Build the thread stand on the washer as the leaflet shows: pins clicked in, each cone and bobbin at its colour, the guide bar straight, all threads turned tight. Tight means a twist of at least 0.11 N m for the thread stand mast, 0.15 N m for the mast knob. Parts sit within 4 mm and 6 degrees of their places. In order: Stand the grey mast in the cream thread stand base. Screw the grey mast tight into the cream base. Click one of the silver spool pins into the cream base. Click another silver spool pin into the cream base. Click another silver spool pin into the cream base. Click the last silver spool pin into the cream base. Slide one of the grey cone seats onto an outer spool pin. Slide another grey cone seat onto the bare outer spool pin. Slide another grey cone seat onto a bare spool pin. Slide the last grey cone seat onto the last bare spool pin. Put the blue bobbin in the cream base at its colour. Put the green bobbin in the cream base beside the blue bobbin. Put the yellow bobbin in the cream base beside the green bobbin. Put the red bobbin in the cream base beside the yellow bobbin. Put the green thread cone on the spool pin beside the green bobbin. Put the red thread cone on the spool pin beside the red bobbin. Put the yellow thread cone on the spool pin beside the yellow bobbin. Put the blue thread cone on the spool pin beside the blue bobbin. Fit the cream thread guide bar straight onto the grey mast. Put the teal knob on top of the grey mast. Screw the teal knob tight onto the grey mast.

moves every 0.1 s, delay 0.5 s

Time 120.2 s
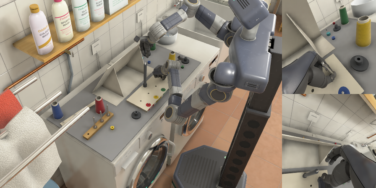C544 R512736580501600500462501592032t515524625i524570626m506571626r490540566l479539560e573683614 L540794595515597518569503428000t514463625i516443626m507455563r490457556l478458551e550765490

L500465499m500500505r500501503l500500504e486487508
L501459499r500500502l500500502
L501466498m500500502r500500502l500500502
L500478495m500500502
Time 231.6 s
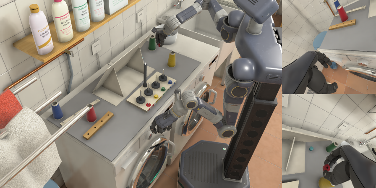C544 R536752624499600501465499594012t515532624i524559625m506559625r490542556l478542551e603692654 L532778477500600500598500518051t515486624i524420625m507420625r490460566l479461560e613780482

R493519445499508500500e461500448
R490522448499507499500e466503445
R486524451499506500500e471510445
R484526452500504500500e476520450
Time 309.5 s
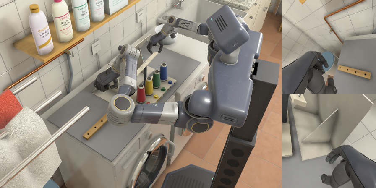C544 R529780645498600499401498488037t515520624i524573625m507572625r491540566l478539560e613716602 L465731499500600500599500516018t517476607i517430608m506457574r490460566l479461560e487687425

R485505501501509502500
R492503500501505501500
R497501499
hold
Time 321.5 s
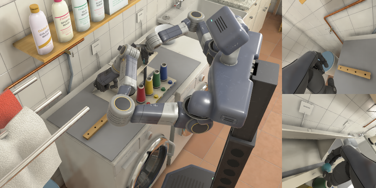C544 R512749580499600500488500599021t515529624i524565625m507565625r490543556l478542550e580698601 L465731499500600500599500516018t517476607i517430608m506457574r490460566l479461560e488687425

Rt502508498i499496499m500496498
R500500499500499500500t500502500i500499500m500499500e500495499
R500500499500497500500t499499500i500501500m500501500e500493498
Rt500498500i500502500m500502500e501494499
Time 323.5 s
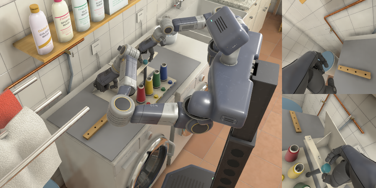C544 R512748580501600500401501489032t515523624i524571626m506570625r490541564l478540557e613693602 L465731499500600500599500516018t517476607i517430608m506457574r490460566l479461560e488687425

R500500499501444500500
R500499499501443500500e441493491
R500499498500446500500e445485488
R500498498501466499500
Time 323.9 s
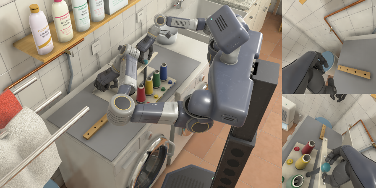C544 R512748580501600499429500430032t515523624i524571626m506570625r490541566l479540559e606706604 L465731499500600500599500516018t517476607i517430608m506457574r490460566l479461560e488687425

R501498499501488499500
R502499500501498500500
hold
hold
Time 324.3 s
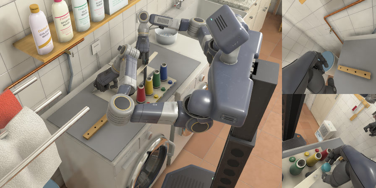C544 R512748580500600499506499400032t515523624i524571626m506570625r490541566l479539560e584708602 L465731499500600500599500516018t517476607i517430608m506457574r490460566l479461560e488687425

hold
hold
R500500499
hold
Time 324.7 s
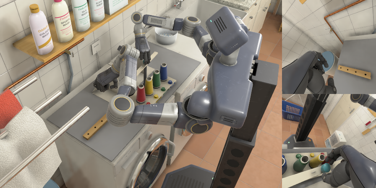C544 R512748580500600499526499404032t515523624i524571626m506570625r490541566l479539560e576705600 L465731499500600500599500516018t517476607i517430608m506457574r490460566l479461560e488687425

hold
R502501499500501500500t500503500i500496500m500497500
R502502499500502500500t500505500i500494500m500495500
R502501499500502500500i500494500m500495500
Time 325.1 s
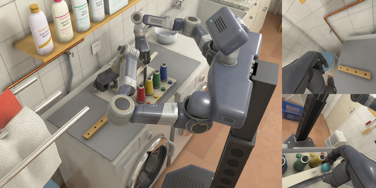C544 R512748580501600500526499403032t515523624i524571626m506570625r490541566l479539560e576705600 L465731499500600500599500516018t517476607i517430608m506457574r490460566l479461560e488687425

R501500499t500504500i500499500m501500500
Rt500504500
Rt500502499i499496499m500497499r500500499
R501500499t500506498i499492498m499494498r500500498l500501498
R501500499500504500500t501510497i499490497m499492497r500500497l501500497
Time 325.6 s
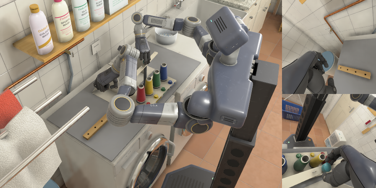C544 R512749580501600500525499403027t515526624i524567626m506568625r490541566l479539560e576706600 L465731499500600500599500516018t517476607i517430608m506457574r490460566l479461560e488687425

R501500499501524500500t501511497i499492498m500493498r500500497l501501497e522500507
R501500500501546500500r500500497l501501497
R502499500500555500500r500500497e554504509
R502499500500557501500r500500497l500500498
R501500499501557501500r500500497l500500498e551491502
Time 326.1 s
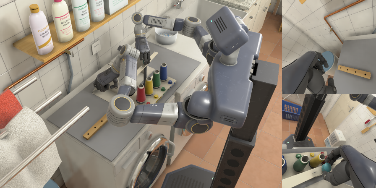C544 R512749580501600499524499403022t515529624i524566626m506566625r490541566l478539559e576706600 L465731499500600500599500516018t517476607i517430608m506457574r490460566l479461560e488687425

R501499499500555500500e542477498
R501499499500547501500r500501497l500501498e530464495
R501499499500540501500
R501500499500537500500e508471495
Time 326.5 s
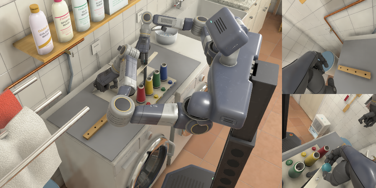C544 R512749580501600500467501405021t515529624i524565625m506566625r490541562l479540555e592707604 L465731499500600500599500516018t517476607i517430608m506457574r490460566l479461560e488687425

R501500499500536500500t502511497r499501499l500501499e501482497
R501499499500535500500e494495500
R501499498501535500500e486510504
R501500498501539500500e475527507
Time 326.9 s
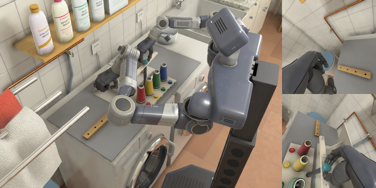C544 R512749580501600500409501458021t515529624i524565626m506565625r491541558l479541553e611697603 L465731499500600500599500516018t517476607i517430608m506457574r490460566l479461560e488688425

R500500499500546500500e461523506
R500499499500552500500
R500500499501555499500e437489494
R500500499501557499500e435482487
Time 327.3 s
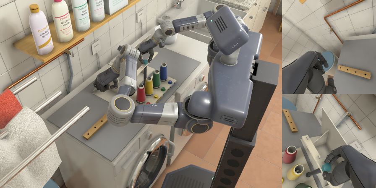C544 R512749580501600499401501511021t515529624i524565626m506565625r490542557l478542551e612689602 L465731499500600500599500516018t517476607i517430608m506457574r490460566l479461560e488687425

R500499499501558499500e439477481
R500499499501548499500e453481481
R501499499501526499500
R501499499500508499500
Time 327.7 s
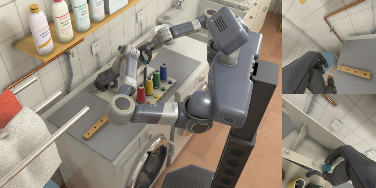C544 R512749580500600499430501572021t515529624i524564626m506565625r490542557l478542551e598696604 L465731499500600500599500516018t517476607i517430608m506457574r490460566l479461560e488687425

hold
hold
hold
R501499499500499500500t502510498i499495499m500496499r500501499
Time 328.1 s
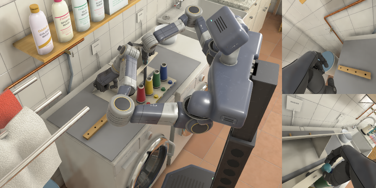C544 R512749580500600500504500600021t515528624i524564625m506565625r490542557l478542551e574688597 L465731499500600500599500516018t517476607i517430608m506457574r490460566l479461560e488687425

R501499499500497500500t501504499i500498499m500498499
Rt500499500i500501500m500501500r500499500
R501499499500495500500t500498500i500502500m500502500r500499500
R501498499499476500500t500497500i500503500m500503500e519509509
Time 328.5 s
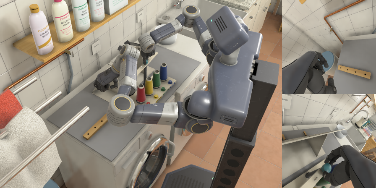C544 R512749580500600500511500599021t515528624i524564625m506565625r490542557l478542551e572688596 L465731499500600500599500516018t517476607i517430608m506457574r490460566l479461560e488687425

R501496499499455500500t500497500i500503500m500503500e542518518
R503497500499445501500t500498500e556520517
R503498500500444501500i500503500m500502500r500499502l500499501
R502499499500448501500r500499504l501498505
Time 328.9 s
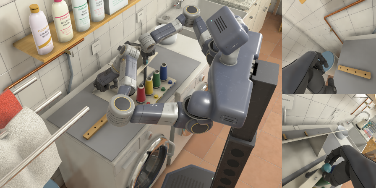C544 R512749580500600500508500600023t515527624i525565625m506566625r490543556l478542551e572688596 L465731499500600500599500516018t517476607i517430608m506457574r490460566l479461560e488687425

R501499499500452501500t500499500i499501500l500499503e547518502
R501500499499455501500r500499506l501498503
R501500500499458501500l501498503
R500499500499459501500r500500504
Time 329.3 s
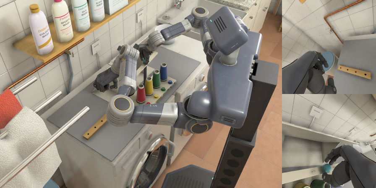C544 R512748580501600499452501588029t515524624i524568626m506569625r490542556l478542551e588693602 L465731499500600500599500516018t517476607i517430608m506457574r490460566l479461560e488687425

R500499500500459501500r500500502l500500502
R501500499500458500500r500500502e491518500
R501500499500457500500l500500501e482511501
R500499500500453501500l500500501
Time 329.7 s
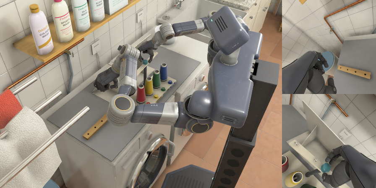C544 R512748580501600500405501532032t515524624i524570626m506571625r490540561l478540555e609701604 L465731499500600500599500516018t517476607i517430608m506457574r490460566l479461560e488687425

R500500499500448500500e460509501
R500500499500445500500
R500499499500443500500e446493496
R501499499500443500500
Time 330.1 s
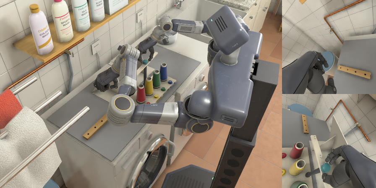C544 R512748580501600500405501469032t515523624i523570626m506571625r490540565l479539558e611710603 L465731499500600500599500516018t517476607i517430608m506457574r490460566l479461560e488687425

R500498499501446500500e447481488
R500498499501465500500e466479491
R501499499501487500500
hold
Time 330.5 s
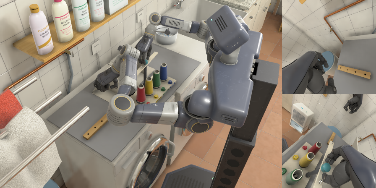C544 R512748580500600499453500412032t515523624i523570626m506571625r490540566l478539559e595713603 L465731499500600500599500516018t517476607i517430608m506457574r490460566l479461560e488687425

hold
hold
hold
R500502498500501500500t500507501i500495500m500495500
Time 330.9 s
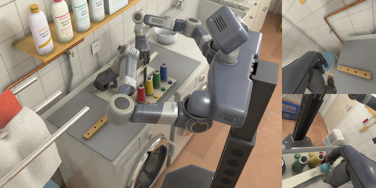C544 R511748580500600499524499403032t515523624i523570626m506571625r490540566l478539559e576707600 L464731499500600500599500516018t517476607i517430608m506457574r490460566l479461560e488687425

R501503498500502500500t500509501
R501502498500502500500t500505500i500494500m500495500
Ri500498500m500499500
Rt501506498i500496499m500497499r500500499
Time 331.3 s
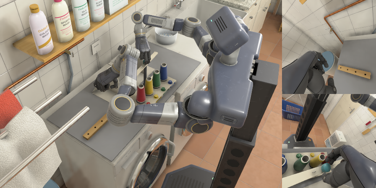C544 R512748581500600499526499404032t515523624i523570626m506571625r490540566l478539559e576706600 L465731499500600500599500516018t517476607i517430608m506457574r490460566l479461560e488687425

Rt502512497i499495498m500495498r500500497l501501498
R501500500t502515496i499493498m500494498
R501500500501504500500r500500497l501501497
R502500499501524500500r500500497e522504506
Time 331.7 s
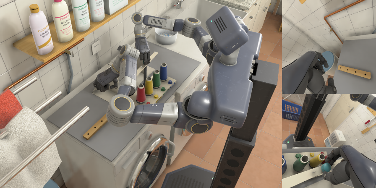C544 R512749580500600499524499403023t514528625i524566626m506567626r490540566l478539559e576707600 L465731499500600500599500516018t517476607i517430608m506457574r490460566l479461560e488687425

R502500499500546500500r500500497l500500498e543506511 Le500500501
R502500499500555500500r500500497l500500498
R502500499500557500500e553501506
R501500498500555500500r500501497l500501498
R501499498500553500500e542485499 Le499501501
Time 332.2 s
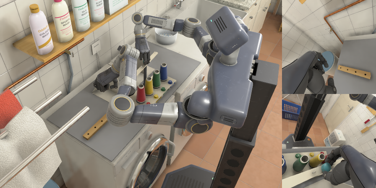C544 R511749580500600500522500402021t515530624i524566626m506566625r490540563l479540557e577707600 L465731499500600500599500516018t517476607i517430608m506457574r490460566l479461560e488687425

R501500498500547501500e533471497
R501500498500541501500r500501498l500501498
R501500498500539500500e509459494
R500500498500537500500e500466495
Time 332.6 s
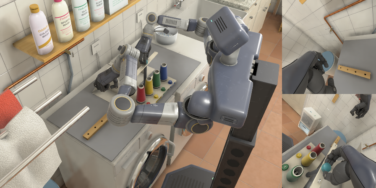C544 R512749580501600500447501415021t514530624i524566626m507566625r490540560l479540554e598709604 L465731499500600500599500516018t517476607i517430608m506457574r490460566l479461560e488687425

R500500497500536500500t503513497r499502499e492489499
R500500497500536500500e484512504
R500500498500540500500e473529507
R500500498500547500500e459524506
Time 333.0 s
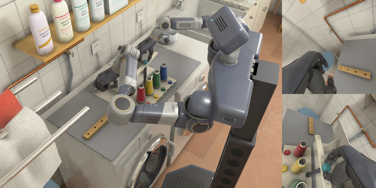C544 R512749580501600500404500471021t514530624i524566626m507566625r490541557l478541552e613698603 L465731499500600500599500516018t517476607i517430608m506457574r490460566l479461560e488687425

R499500498500552499500t504514496
R499500498501555499500e436487493
R499500498501557499500e435479486
R499500499500558499500e440476480
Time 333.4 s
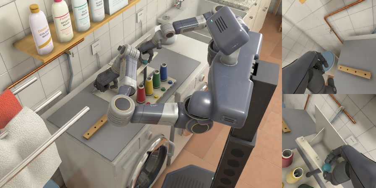C544 R512749580501600500404501526021t513530624i524565625m506566625r490543556l478542551e611691602 L465731499500600500599500516018t517476607i517430608m506457574r490460566l479461560e488688426

R499500499501547499500e454478480
R500499499501524499500
Rt506514496
hold
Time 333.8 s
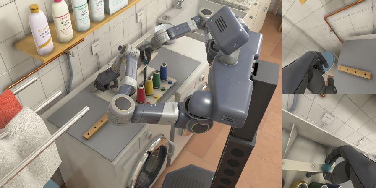C544 R512749580500600499449501586021t514529624i524565625m506565625r490543556l478542551e590694603 L465731499500600500599500516018t517476607i517430608m506457574r490460566l479461560e488688426

hold
R501500499500500500500
hold
hold
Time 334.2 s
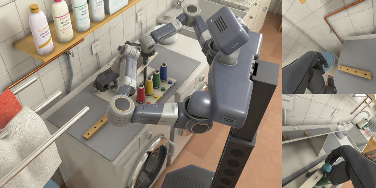C544 R512749579499600500510500599021t513530624i524565625m506566626r490543556l478542551e572686596 L465731499500600500599500516018t517476607i517430608m506457574r490460566l479461560e488687426

R500499500
Rt503509498i499495499m500496499
R500500499499498499500t501502500i500499500m500499500
R499500499t500499500i500501500m500501500
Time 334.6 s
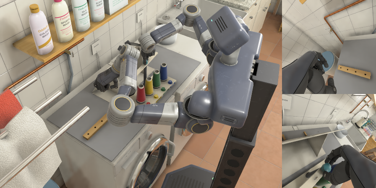C544 R512749579499600500511500599021t515529624i524565626m506565625r490543556l478542551e572686596 L465731499500600500599500516018t517476607i517430608m506457574r490460566l479461560e488687425

Rt500498500i500503500m500503500
R500499499499492499500t501497500i500504500m500504500
R501498499499470499500t501496500i500504500m500504500r500499501l500500501e524513512
R503496499499451500500r500498504l500498504e545519518
R504497499499445500500m500501500l500499503e556520517
